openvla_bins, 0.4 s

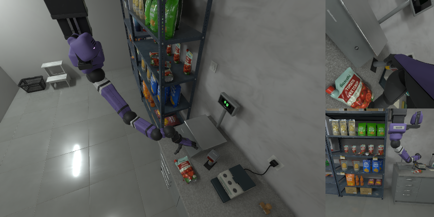R 158 297 983, 8 91 41, 93 -22 29, 93, tips 15 -28 112, 21 121 107, 4 122 111, -13 123 108, -30 118 85. Base. Camera 1101, 0 -70 -71

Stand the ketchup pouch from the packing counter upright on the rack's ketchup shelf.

128 128 128 128 128 128 255 128 128 128 128 128 128 128 128 128 128 128 128 128 128 128 161 128 128
